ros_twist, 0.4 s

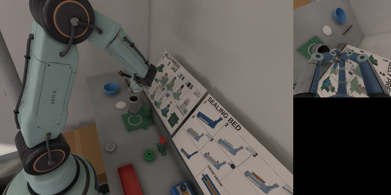R 411 251 1037, 16 69 -71, 93 14 35, 9, tips 0 -16 146, 4 3 141, -15 9 147. Base. Camera 104 -390 1571, 38 65 -66, 87 -49 1

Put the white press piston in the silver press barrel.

twist: {linear: {x: -0.015, y: 0.000, z: -0.020}, angular: {x: 0.00, y: 0.00, z: 0.00}}
gripper: {position: 0.000}
thumb: {thumb_x: 0.000, thumb_y: 0.000, thumb_z: 0.000}
index: {index_x: 0.000, index_y: 0.000, index_z: 0.000}
middle: {middle_x: 0.000, middle_y: 0.000, middle_z: 0.000}
cmd_vel: {linear: {x: 0.000, y: 0.000}, angular: {z: 0.000}}
